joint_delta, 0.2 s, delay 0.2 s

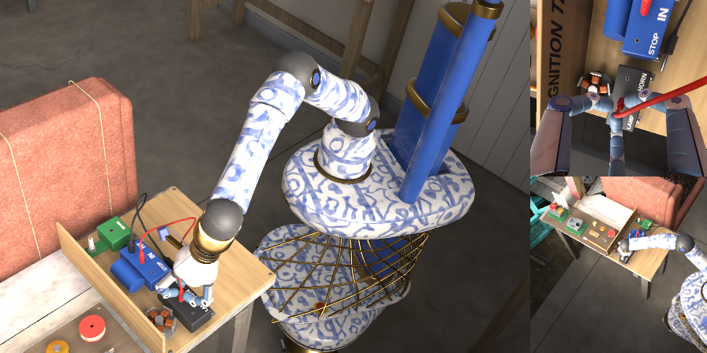R joints -22 45 25 79 -39 56 -129, 564 313 793, 27 -9 -96, -95 -18 -25, 17, tips 0 -16 130, 18 7 132, -13 4 130. Torso joints 389. Camera 704 959 1787, -29 -66 -70, -95 30 11

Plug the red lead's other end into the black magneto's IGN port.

R558557564383599615377504t500498502i498502500m497504502
